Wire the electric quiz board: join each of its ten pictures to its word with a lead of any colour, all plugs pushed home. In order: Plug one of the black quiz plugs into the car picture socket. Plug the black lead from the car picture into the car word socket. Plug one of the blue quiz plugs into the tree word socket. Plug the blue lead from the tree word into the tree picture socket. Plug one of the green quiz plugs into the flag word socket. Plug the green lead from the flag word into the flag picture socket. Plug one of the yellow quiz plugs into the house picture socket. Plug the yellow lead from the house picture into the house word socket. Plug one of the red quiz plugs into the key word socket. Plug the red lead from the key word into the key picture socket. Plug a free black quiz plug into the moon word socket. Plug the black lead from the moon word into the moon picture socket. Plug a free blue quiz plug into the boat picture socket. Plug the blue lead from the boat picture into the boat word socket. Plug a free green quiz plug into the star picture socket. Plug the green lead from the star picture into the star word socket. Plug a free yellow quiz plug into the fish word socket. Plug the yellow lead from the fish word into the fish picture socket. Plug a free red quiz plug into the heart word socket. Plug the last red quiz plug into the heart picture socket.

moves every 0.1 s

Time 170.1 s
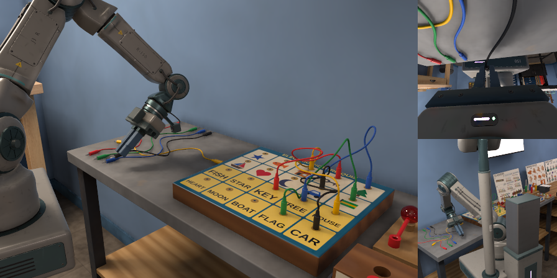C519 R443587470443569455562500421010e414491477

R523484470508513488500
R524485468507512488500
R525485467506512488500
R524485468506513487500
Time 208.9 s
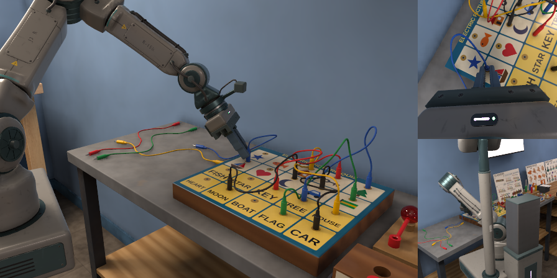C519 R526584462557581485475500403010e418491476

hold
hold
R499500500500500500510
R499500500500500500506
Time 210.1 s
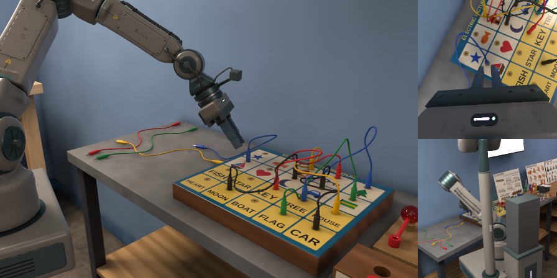C519 R520576464553584486475500403016e412488475

R491468503504500514500
R495465500505501516500
R498463499505500517500
R499462500505500517500
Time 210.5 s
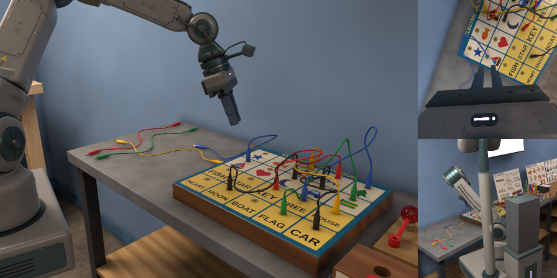C519 R518561464532594492475500403016e414482467

R500463499505500517500
R499469500504500514500e521498489
R499476500503500511500e517501494
R499487500502500506500
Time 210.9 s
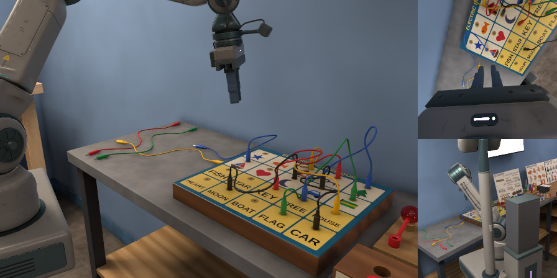C519 R518549464514599496474500403016e422481462

hold
hold
hold
R499502504501500503508
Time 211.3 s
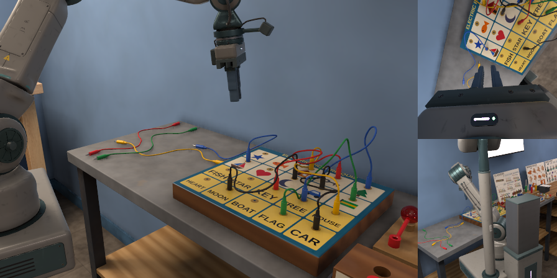C519 R517549464513599497474500403016e423481462

R497505509502501506500
R495510516503502510500
R492514521504502513500
R491517524505503516500
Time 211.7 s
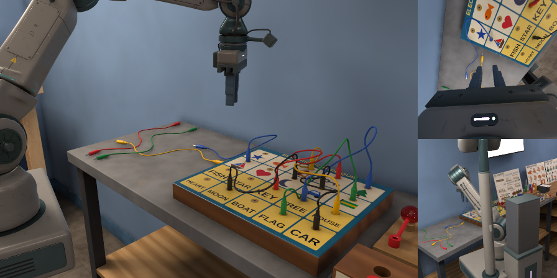C519 R515554472497600501472500404024e429484464

R491519525506503517500
R491520525506503517500
R490520525506503517500
R490520525507503517500
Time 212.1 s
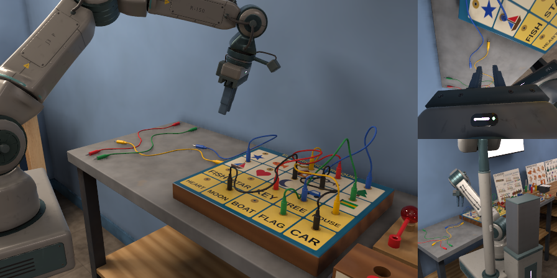C519 R510563482472596509467500406024e439492466

R491521525507503517500
R491521525507503517500
R491521525508503517500
R491520524508504517500
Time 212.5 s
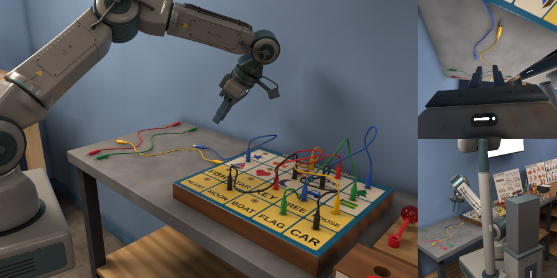C519 R506572493450584520463500407024e450501467

R492520524508504517500e525522495
R492521523508503516500e527520489
R493521521508503516500e527519485
R494521518507503515500e525520486
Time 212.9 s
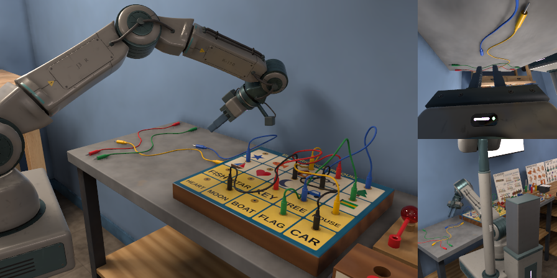C519 R502581502433567530458500409024e461510463

R495520516507503512500e522519488
R496515512505502508500e515515491
R497509508503501505500e509510495
R499504504e504504498
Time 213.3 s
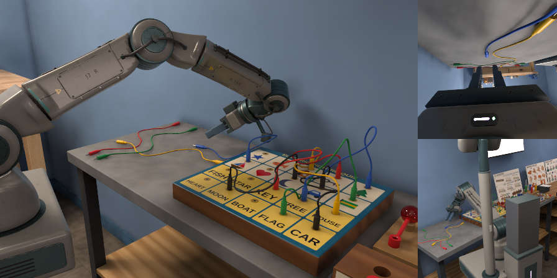C519 R501587506426557536457500410024e468517459

hold
hold
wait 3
R499499500
hold
